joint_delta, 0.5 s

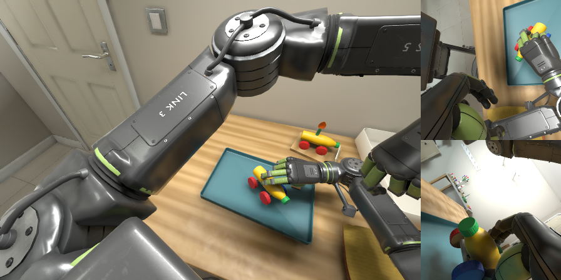R joints 57 7 -59 51 131 -87 -115, 444 92 875, -20 72 -66, -64 42 65, 34, tips 15 21 124, 24 70 125, 6 70 125, -10 43 56, -22 42 51. L joints 114 -6 -92 65 -57 103 27, 429 -101 1077, 25 -38 -89, 66 -61 44, 35, tips 15 -22 124, 24 -71 125, 7 -72 126, -10 -40 66, -21 -39 59. Torso joints 377. Base. Camera 89 49 1349, 57 44 -69, 61 -79 0

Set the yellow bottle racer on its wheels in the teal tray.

R479505512511480504422485t500529491i498487497m500488497r500499500l500500500 Lt500500500i499500500m500500500r500500499l500500500 B500500500
